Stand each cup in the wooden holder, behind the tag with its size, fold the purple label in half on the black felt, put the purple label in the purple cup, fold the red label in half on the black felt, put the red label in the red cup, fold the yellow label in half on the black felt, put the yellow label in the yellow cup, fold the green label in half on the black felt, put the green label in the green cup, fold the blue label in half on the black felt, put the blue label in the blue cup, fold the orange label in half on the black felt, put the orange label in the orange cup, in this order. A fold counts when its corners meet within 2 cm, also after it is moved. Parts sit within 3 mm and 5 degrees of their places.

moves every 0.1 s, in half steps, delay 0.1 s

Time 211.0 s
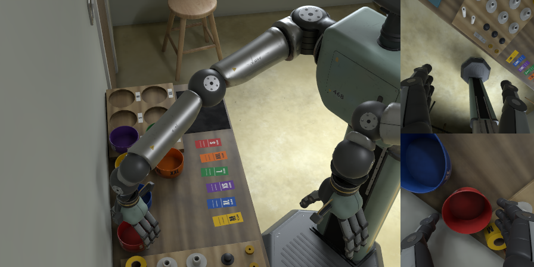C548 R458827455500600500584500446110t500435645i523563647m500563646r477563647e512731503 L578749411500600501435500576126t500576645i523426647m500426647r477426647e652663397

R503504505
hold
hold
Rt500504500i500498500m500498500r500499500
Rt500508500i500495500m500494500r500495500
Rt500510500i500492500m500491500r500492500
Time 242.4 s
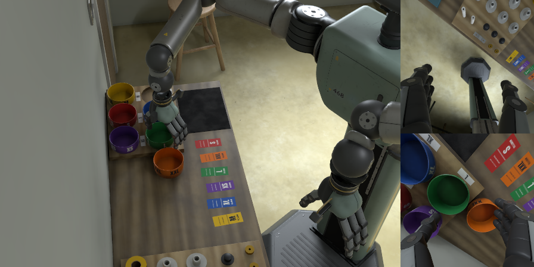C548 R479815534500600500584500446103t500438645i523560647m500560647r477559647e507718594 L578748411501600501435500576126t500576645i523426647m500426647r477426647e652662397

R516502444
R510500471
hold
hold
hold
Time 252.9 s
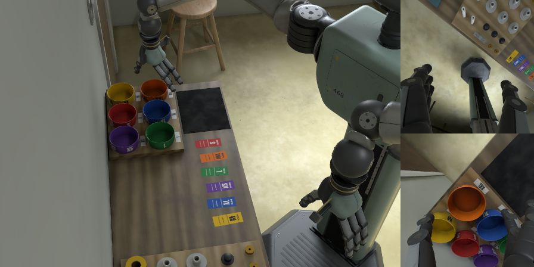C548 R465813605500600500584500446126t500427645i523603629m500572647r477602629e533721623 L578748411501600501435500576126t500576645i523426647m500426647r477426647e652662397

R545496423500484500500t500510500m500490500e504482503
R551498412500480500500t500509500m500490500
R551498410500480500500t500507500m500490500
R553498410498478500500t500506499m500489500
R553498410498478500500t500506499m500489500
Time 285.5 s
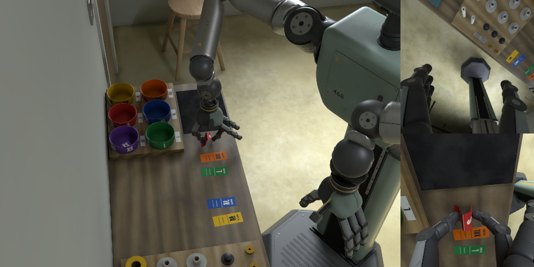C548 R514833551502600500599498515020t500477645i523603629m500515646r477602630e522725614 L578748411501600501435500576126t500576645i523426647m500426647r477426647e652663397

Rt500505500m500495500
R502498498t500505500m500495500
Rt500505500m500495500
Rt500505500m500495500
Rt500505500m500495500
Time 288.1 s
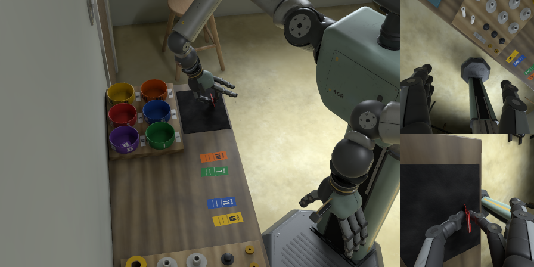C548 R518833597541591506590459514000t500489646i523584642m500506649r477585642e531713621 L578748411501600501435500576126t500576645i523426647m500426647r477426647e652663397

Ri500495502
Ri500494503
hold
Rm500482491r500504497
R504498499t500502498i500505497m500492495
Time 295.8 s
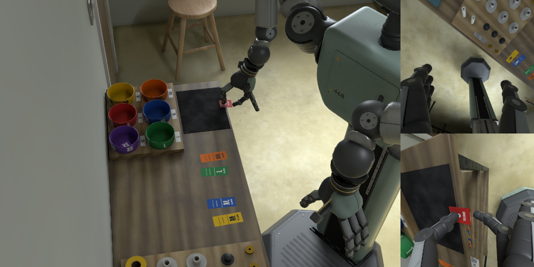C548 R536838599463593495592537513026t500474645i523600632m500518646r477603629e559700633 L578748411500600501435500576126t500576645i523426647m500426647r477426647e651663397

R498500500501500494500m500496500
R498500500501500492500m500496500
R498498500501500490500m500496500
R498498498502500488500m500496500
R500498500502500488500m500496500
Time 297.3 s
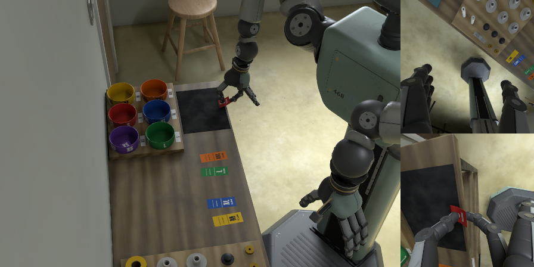C548 R534834599479598497597521513006t500476644i523599632m500500645r477602630e557693630 L578748411501600501435500576126t500576645i523426647m500426647r477426647e651663397

Rt500507498i500494505m500492496
Ri500494505m500493497r500494505
R502496500i500494504r500493504
R498476498498504498500t500506499r500493504e518484499
R488454496494510497500t500507498r500493504
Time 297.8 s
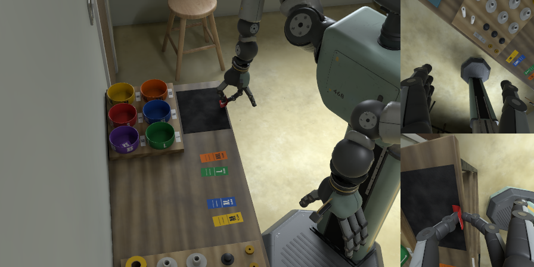C548 R534834599480598497597520513000t500479644i523589640m500496644r477590639e557692630 L578748411501600501435500576126t500576645i523426647m500426647r477426647e651663397

R461446489490520497500r500493504
R434450481489528494500i500503498m500492496r500493504
R414454476487532492500r500493504
R411458475485534492500r500494503
R411464475485534492500e482514501
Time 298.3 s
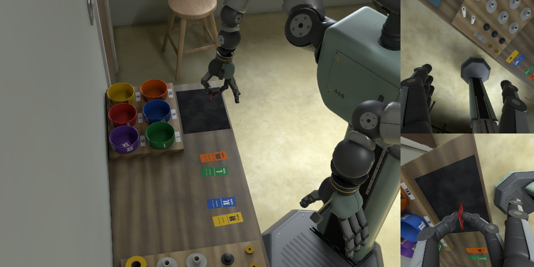C548 R518821595483598492598516489000t500479644i523585643m500496644r477581644e560685628 L578749411500600501435500576126t500576645i523426647m500426647r477426647e651663397

R409468473487534492500
R409478473487532494500
R405486471485534494500
R403492470485534494500
R405496473487532494500
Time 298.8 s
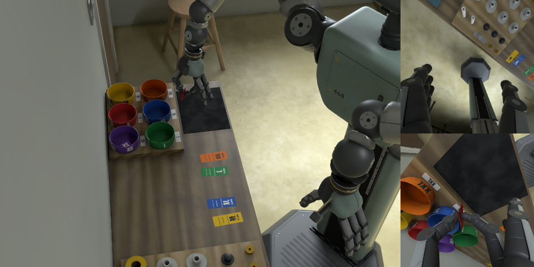C548 R493815587486598483590505457000t500479644i523585642m500496644r477578645e552692628 L578748411500600501435500576126t500576645i523426647m500426647r477426647e652663397

R407498473487532494500
R405498473487534494500
R405498473487534494500
R405498473487534494500
R405496473487532494500
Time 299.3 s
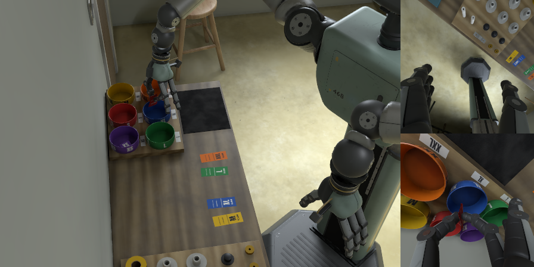C548 R466815579486596475572492431000t500479644i523585642m500496644r477578645e537705624 L578748411500600501435500576126t500576645i523426647m500426647r477426647e652663397

R407498473487532494500
R411508473488526496500
R423518475492518497500
R450534485496510499500
R477548493500504500500
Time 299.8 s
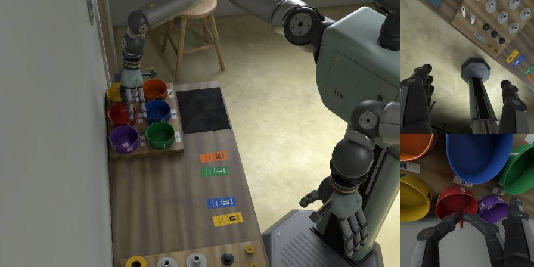C548 R442818572485594468554481418000t500479644i523585642m500496644r477578645e523722615 L578748411500600501435500576126t500576645i523426647m500426647r477426647e652663397

R496550499
R502540500
R504522501
hold
hold
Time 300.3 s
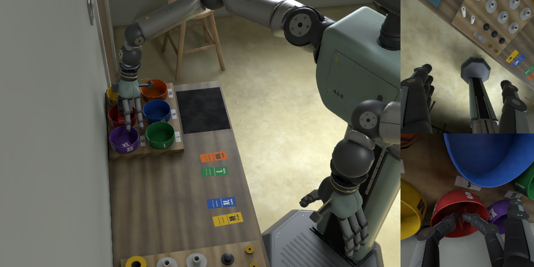C548 R440828572484594469553482417000t500479644i523586642m500496644r477578645e519729610 L578748411500600501435500576126t500576645i523426647m500426647r477426647e652663397

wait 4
R504496501
hold
hold
hold
R502494500i500504497m500495497r500502499
R502488500500500502500t500503499m500507500r500512494
R502482500t500500501i500511492m500519502r500514492
R504478501t500498501i500518486m500523503r500517490
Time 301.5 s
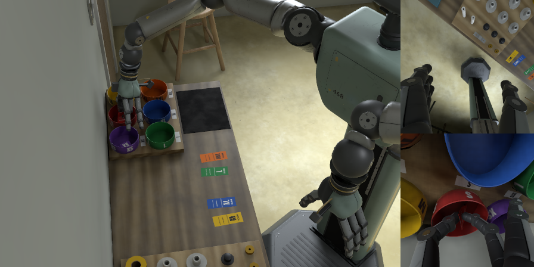C548 R440827572484594469553482417000t500480644i523585642m500497644r477581644e519728611 L578748411501600501435500576126t500576645i523426647m500426647r477426647e652663397

R505472497r500513491
R505468495i500511491r500511491
R505464495i500506494
R507464495i500503497
R505468497i500502498
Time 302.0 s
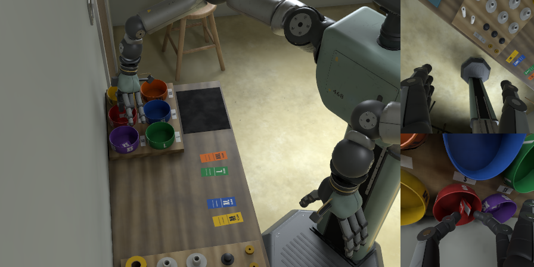C548 R441820571484594469553482417023t500479645i523601631m500520647r477601631e520725612 L578748411501600501435500576126t500576645i523426647m500426647r477426647e652663397

R504476499i500502498
R502486498
Ri500504497
hold
R504498501i500502498
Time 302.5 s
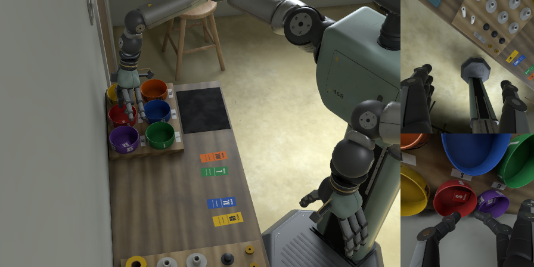C548 R441816571484594469553482417024t500478645i523600631m500520647r477602629e521724613 L578748411500600501435500576126t500576645i523426647m500426647r477426647e652663397

R506496497t500498500m500501500
R519496482t500495500m500505500
R533498464t500492500m500508500
R550498446504488501500t500489500m500511500
R562496432508476501500t500488500m500511500
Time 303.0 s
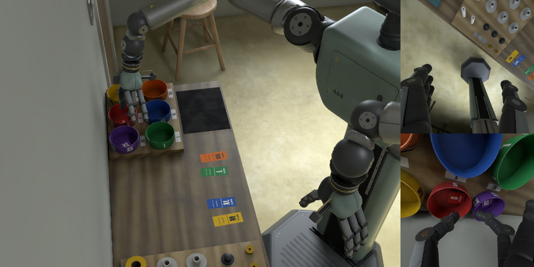C548 R446816565484594469554482418035t500473645i523602629m500526647r477602629e523722615 L578748411501600501435500576126t500576645i523426647m500426647r477426647e652663397

R569496423510470501500t500489500m500510500
R570498421510468501500t500493500
R570500421510468501500
R568500421510468499500
R570504421510468499500
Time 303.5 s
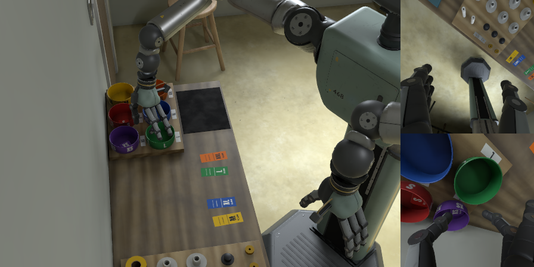C548 R462816547490596474573489433057t500462645i523602629m500537647r477602629e521723613 L578748411501600501435500576126t500576645i523426647m500426647r477426647e652663397

R567506423510468501500
R569508423510468501500e469534459
R570510421510468499500e464534451
R568510421510468499500
R570512421510468501500
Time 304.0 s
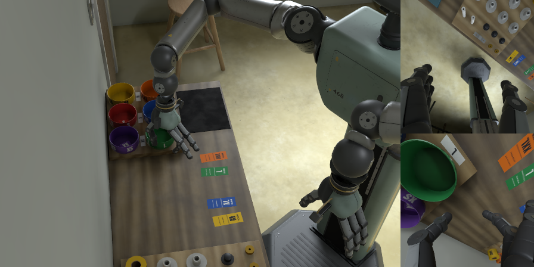C548 R480818526496598481590495457058t500461645i523602629m500537647r477602629e514732604 L578748411501600501435500576126t500576645i523426647m500426647r477426647e652663397

R570512421508468501500e462530426
R569512423510468499500e459514418
R570510421510468501500e457500405
R572510421510468501500e460494397
R569512423510468501500e464490392
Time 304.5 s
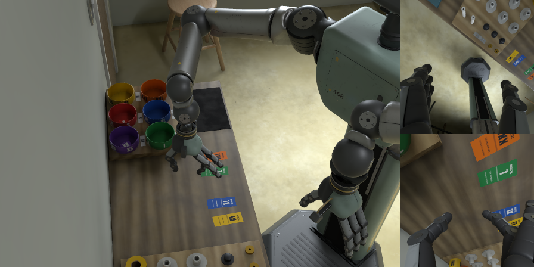C548 R500822503500600490599499489058t500461645i523602629m500537647r477602629e501737577 L578748411501600501435500576126t500576645i523426647m500426647r477426647e652663397

R570512421510468499500e470482383
R570512421510468499500e477472374
R569512423510470501500e486464367
R567518426506478501500e497466374
R559524436502490500500e507470390
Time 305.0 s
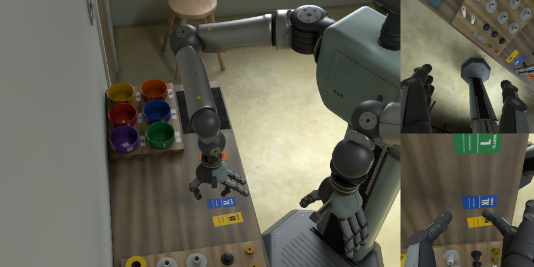C548 R518826482501600500598499518058t500461645i523602629m500537647r477602629e497730544 L578749411501600501435500576126t500576645i523426647m500426647r477426647e652663397

R545528452e511490419
R530526470e511510449
R516516488500500498500
hold
hold
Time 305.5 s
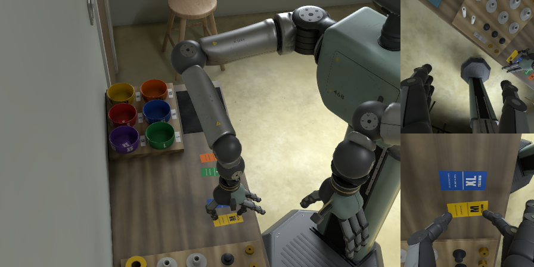C548 R527832472501600501598499520058t500461645i523602629m500537647r477602629e499729532 L579748411500600501435500576126t500576645i523426647m500426647r477426647e652663397

R502498502
hold
hold
R500500502
hold
hold
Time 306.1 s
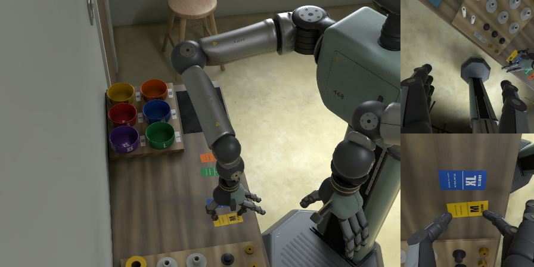C548 R527832472501600501598499520058t500461645i523602629m500537647r477602629e499729532 L579749411500600501435500576126t500576645i523426647m500426647r477426647e652663397

hold
R502500502
R506504503498498500500
R508506503498496500500
R506508503
R504510501
R502510500
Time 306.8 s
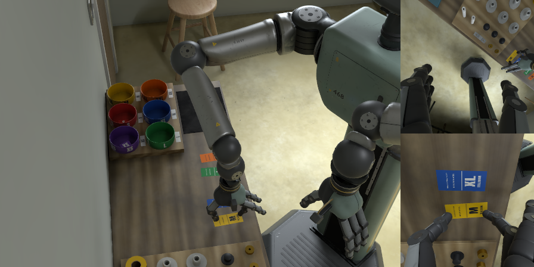C548 R527834472501600500598499522058t500461645i523602629m500537647r477602629e499730532 L578748411500600501435500576126t500576645i523426647m500426647r477426647e652663397

R502510502
R502510502
R502498502
hold
hold
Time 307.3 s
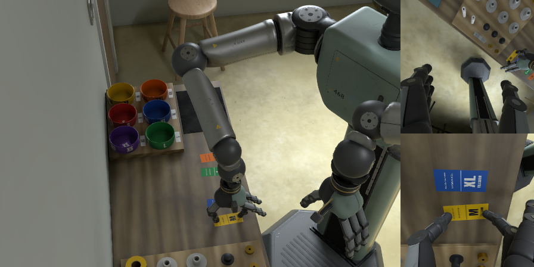C548 R528835472501600500598499522058t500461645i523602629m500537647r477602629e499731532 L579748411500600501435500576126t500576645i523426647m500426647r477426647e652663397

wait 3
R502502502
R502504502
hold
hold
R499504504t500504500m500496500
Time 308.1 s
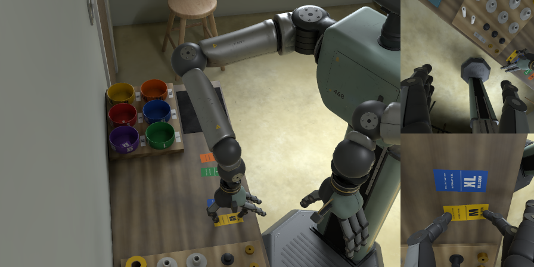C548 R528836472501600500598499522058t500461645i523602629m500537647r477602629e499732532 L579748411500600501435500576126t500576645i523426647m500426647r477426647e652663397

R499504506t500505500m500495500
hold
Rt500505500m500495500
Rt500505500m500495500
Rt500505500m500495500
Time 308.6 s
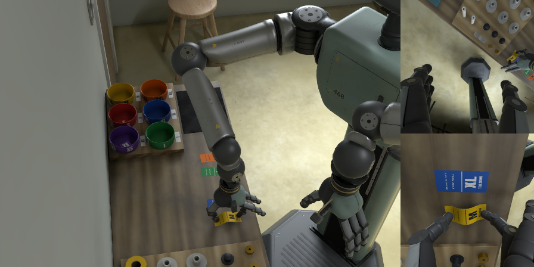C548 R527835473501600500598499522051t500464645i523602629m500532647r477602629e499732532 L579749411500600501435500576126t500576645i523426647m500426647r477426647e652663397

Rt500505500m500495500
Rt500505500m500495500
Rt500505500m500495500
Rt500505500m500495500
Rt500505500m500495500
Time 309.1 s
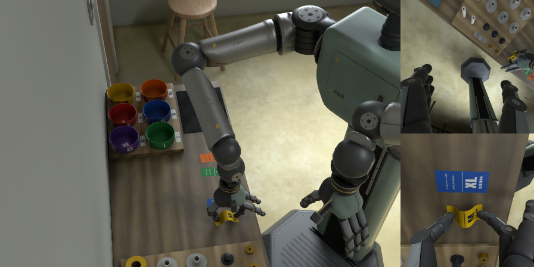C548 R527835473501600500598500522040t500467645i523602629m500525647r477602629e499731532 L579749411500600501435500576126t500576645i523426647m500426647r477426647e652663397

Rt500505500m500495500
Rt500505500m500495500
Rt500505500m500495500
R505498505t500506500m500495500
R505492505m500495500
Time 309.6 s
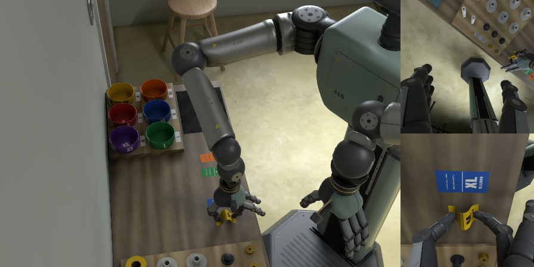C548 R527835473500600500598500522031t500470645i523602629m500519647r477602629e499731532 L579749411500600501435500576126t500576645i523426647m500426647r477426647e652663397

R502488502t500505500m500495500
R500488500500500500500t500505500m500495500
R502492500t500505500m500495500
Rt500505500m500495500
Rt500505500m500495500
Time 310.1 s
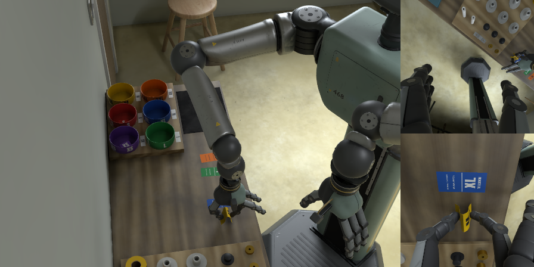C548 R527833473501600500598499522016t500477645i523602629m500512647r477602629e499730533 L578748411500600501435500576126t500576645i523426647m500426647r477426647e652663397

R502498502t500505500m500495500
Rt500506500m500495500
Rt500505500m500495500
Rt500506500m500495500
Rt500506500m500496500
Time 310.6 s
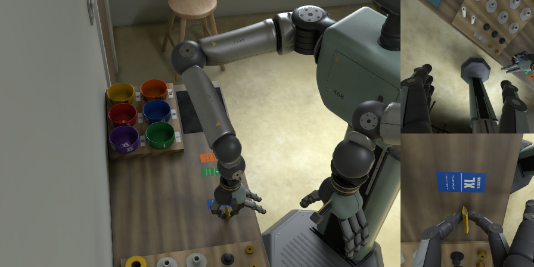C548 R528833473501600500598499522002t500484645i523602629m500504647r477602629e499730533 L578748411500600501435500576126t500576645i523426647m500426647r477426647e652663397

Rt500506500
Rt500507499
Rt500508499
Rt500506497m500491496r500499501
Rt500509496i500496504m500485493r500498502
Rt500511494i500494505m500481490r500495504
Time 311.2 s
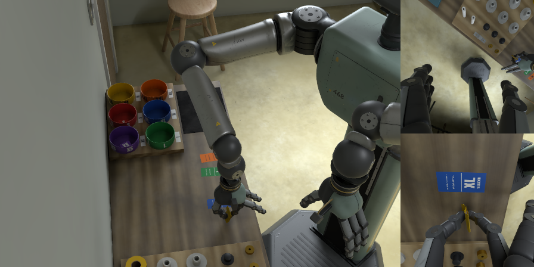C548 R527833473501600500598499522000t500488646i523602630m500505649r477602630e499730533 L578749411500600501435500576126t500576645i523426647m500426647r477426647e652663397

R501484506t500512495i500494505r500494505
R500464514i500494505r500494505
R498464542i500494505r500494505
R497478576i500493505r500493505
R496492598r500493504
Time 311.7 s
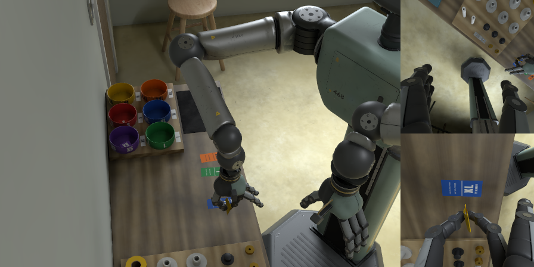C548 R527827482501600500598499522000t500488646i523592638m500505648r477593637e497727542 L579749411500600501435500576126t500576645i523426647m500426647r477426647e652663397

R496498604r500493504
R497500607i500496502r500493504e502492603
R498500603i500496502r500493504
R496500602i500496502r500493503
R498500605i500495503r500494503
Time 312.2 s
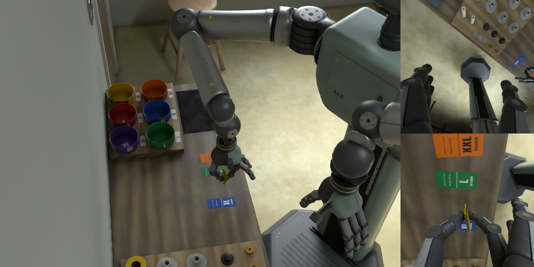C548 R526827510501600500598499522000t500488646i523585642m500505648r477582643e498726571 L578748411500600501435500576126t500576645i523426647m500426647r477426647e652663397

R498502605i500495502r500496502
R497500607i500496502
R496500604i500497501
R496500602i500497501
R496500602502500498500
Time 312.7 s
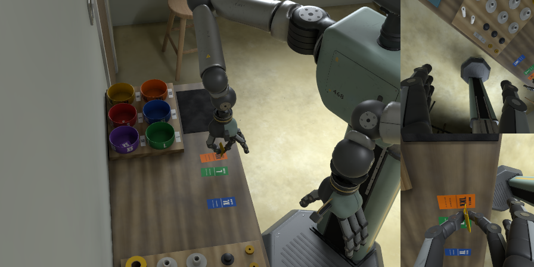C548 R524828538502600500598499522000t500488646i523579645m500505648r477578645e514725604 L578748411500600501435500576126t500576645i523426647m500426647r477426647e652663397

R498500603503502494500
R496500602504502486500
R494500602505504478500
R494500602506504475500
R494500600506504475500
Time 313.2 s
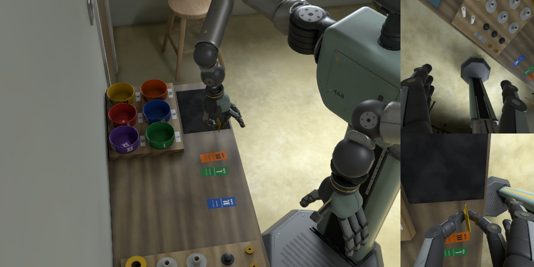C548 R523828566517599503597483519000t500488646i523578645m500505648r477578645e535723624 L578748411500600501435500576126t500576645i523426647m500426647r477426647e652663397

R494500602506504475500e528484518
R496500602506504475500e511474508
R495504596505502477500e495474495
R492508586505502478500e480480485
R488514559504502486500e476492485
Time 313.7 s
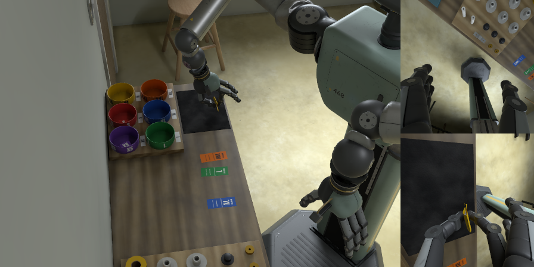C548 R521829591537593505591463516000t500488646i523578645m500505648r477578645e538718627 L578749411501600501435500576126t500576645i523426647m500426647r477426647e651663397

R484522530e476502483
R484522510
R488514500
R494506497
hold
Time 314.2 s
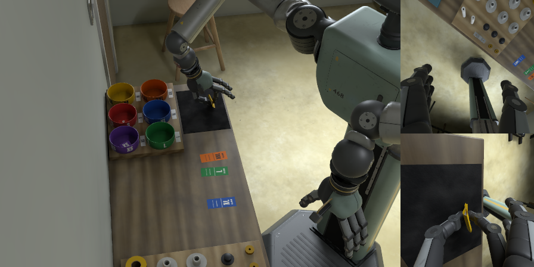C548 R517833597541591506590458514000t500489646i523578645m500505648r477578645e533718623 L578748411500600501435500576126t500576645i523426647m500426647r477426647e652663397

R500500500500500500500m500481491
hold
hold
R504500501
R508500501t500506496i500504498m500488493r500504499
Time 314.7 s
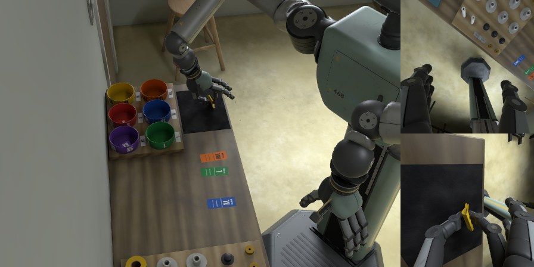C548 R517833597541591506590458514000t500489646i523578645m500506648r477578645e532719623 L578748411501600501435500576126t500576645i523426647m500426647r477426647e652663397

R510498501t500492499i500514492m500507498r500514493
R510498501502500500500t500481500i500518490m500524499r500518489
R508496501t500476500i500519488m500529499r500517488
R506496499500500502500t500475500i500513490m500523500
R502498498499500510500t500476500m500511499r500508494
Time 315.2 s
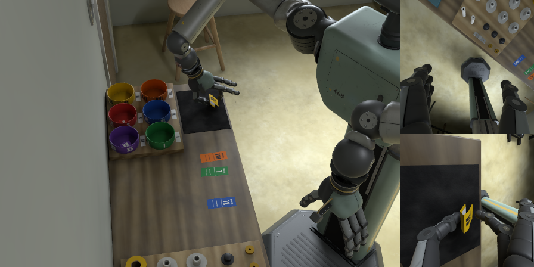C548 R519833597541591507590458514031t500478644i523598633m500527647r477597634e533718623 L578748411500600501435500576126t500576645i523426647m500426647r477426647e652663397

R496500497498500518500t500478500m500504500
R490502499497500520500t500479501i500502498
R486504498495500520500t500482501i500502498
R478502495495500520500t500484501
R475502494497500522500t500487502
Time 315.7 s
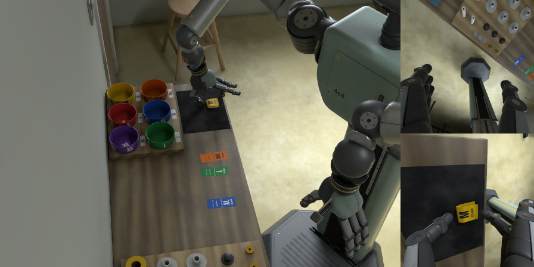C548 R517832597527596505595473515054t500462643i523598633m500534647r477602629e539714627 L579748411500600501435500576126t500576645i523426647m500426647r477426647e651663397

R475502494497500520500i500502498
R476502497497500520500t500495501
R484500496497500520500t500500501
R492498497497502520500t500506501
Rt500511500
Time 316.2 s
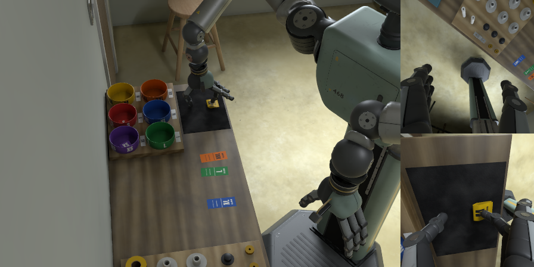C548 R510833596508600502598491516063t500453645i523595635m500534647r477602629e545712630 L578748411501600501435500576126t500576645i523426647m500426647r477426647e651663397

Rt500510500
R502498498498500502500
Rt500504500
hold
hold
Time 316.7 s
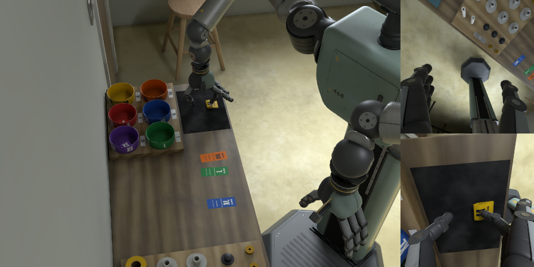C548 R509833596505600501599495515053t500463645i523595635m500534647r477602629e547711631 L578748411501600501435500576126t500576645i523426647m500426647r477426647e651663397

hold
R504500501
R504500501
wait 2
R520490503500498498500t500504500i500507494m500496500
R536482505t500505500m500495500e527496510
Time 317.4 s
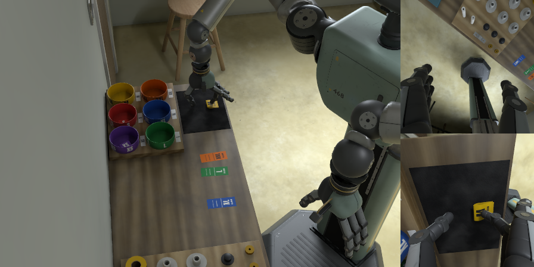C548 R511833596505600501599495516051t500464645i523596635m500533647r477602629e548710631 L578748411501600501435500576126t500576645i523426647m500426647r477426647e652663397

R543482508502498498500t500505500m500495500e529490510
R546486506500496498500t500506500m500495500e525484508
R540500505501496496500t500506500m500495500e512490504
R527512506t500504499m500495499r500499501e502502500
R512518502m500499500r500500499
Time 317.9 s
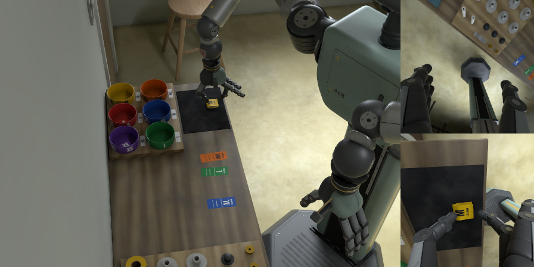C548 R521832598508600502598492518036t500472645i523600632m500526647r477603629e554708633 L578748411500600501435500576126t500576645i523426647m500426647r477426647e651663397

R504516501i500503497m500499500r500500499
R502512500t500501500r500501499
R502508500
R504506501i500504496
R504504501
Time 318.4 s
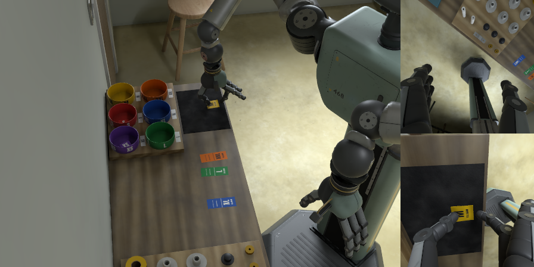C548 R521834598507600502598493518033t500474644i523600632m500525646r477603628e553709633 L578748411500600501435500576126t500576645i523426647m500426647r477426647e652663397

R504496501t500499501i500503498
R504490501
R502486500
R502484498
R502488498
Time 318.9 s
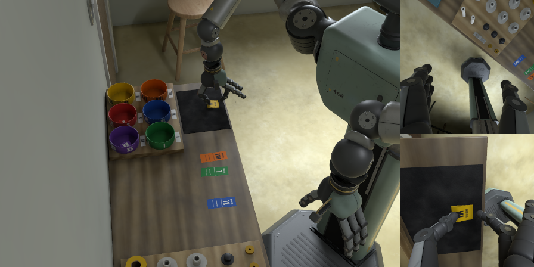C548 R521833598508600502598492518034t500473645i523602630m500525646r477603629e553708633 L578748411501600501435500576126t500576645i523426647m500426647r477426647e651663397

hold
hold
hold
hold
hold
R506506499
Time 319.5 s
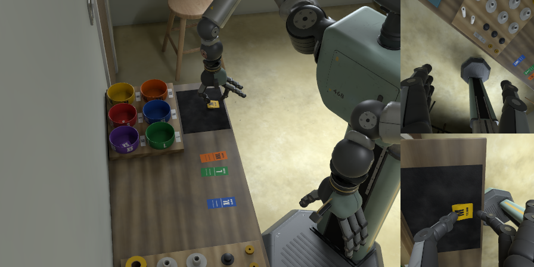C548 R521832598508600502598492518034t500473645i523602629m500525646r477603629e554708633 L578748411501600501435500576126t500576645i523426647m500426647r477426647e652663397

R510512497500502500500
R508510499
R504504501
R504502501
R506502501
